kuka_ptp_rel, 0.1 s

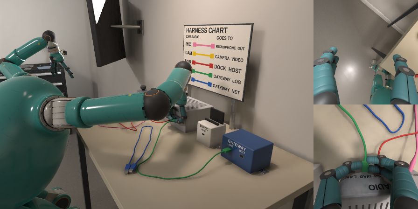R joints 108 91 -59 93 -71 101 129, 509 -362 44, -7 12 -99, 13 99 11, 9, tips 0 -15 130, 12 9 130, -12 12 131. L joints 141 125 -65 126 -67 111 -35, 338 419 165, 24 9 -97, 33 -94 0, 126, tips 0 75 145, 12 -74 147, -12 -74 147. Torso joints 305. Base. Camera -184 -991 432, 65 69 -31, 73 -68 0

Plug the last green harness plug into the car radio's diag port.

R: PTP_REL {A1 -0.02, A2 -0.14, A3 -0.02, A4 -0.29, A5 -0.10, A6 0.02, A7 -0.18}
R: GRIP(0.0)
